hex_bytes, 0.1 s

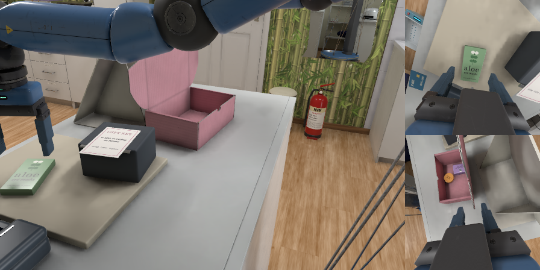R -3 171 1014, -25 85 -47, -89 0 46, 40. L -331 297 534, 0 100 0, 100 0 2, 81. Base. Camera 381, 1 44 90, 100 -3 0

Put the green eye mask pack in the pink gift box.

8008008008008008009337FD80584B800800800247800800800
